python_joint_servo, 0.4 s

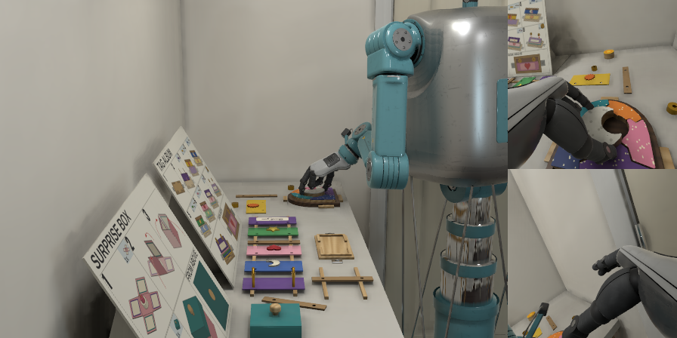R joints -12 12 -31 135 26 -35 44, 332 40 228, 11 93 -35, 97 -3 24, 96, tips 15 -12 123, 21 106 124, 4 106 125. L joints -13 11 -22 122 -44 -96 123, 335 290 35, 49 7 -87, 9 -100 -2, 45, tips 16 -5 125, 15 -85 125, 6 -45 63. Torso joints 361. Base. Camera -1290 1220 552, 88 -40 -24, -42 -91 -2
right.servo_j([-0.203, 0.205, -0.534, 2.352, 0.456, -0.610, 0.761])
right.gripper.move(0.096)
right.move_thumb(0.015, -0.012, 0.123)
right.move_index(0.021, 0.106, 0.124)
right.move_middle(0.004, 0.106, 0.125)
left.servo_j([-0.233, 0.195, -0.383, 2.136, -0.773, -1.673, 2.142])
left.gripper.move(0.045)
left.move_thumb(0.016, -0.005, 0.125)
left.move_index(0.015, -0.085, 0.125)
left.move_middle(0.006, -0.045, 0.063)
torso.move(0.361)
base.move(0.000, 0.000, 0.000)

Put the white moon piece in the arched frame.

left.servo_j([-0.232, 0.195, -0.383, 2.133, -0.773, -1.673, 2.143])
left.gripper.move(0.049)
left.move_thumb(0.015, -0.001, 0.125)
left.move_index(0.015, -0.088, 0.125)
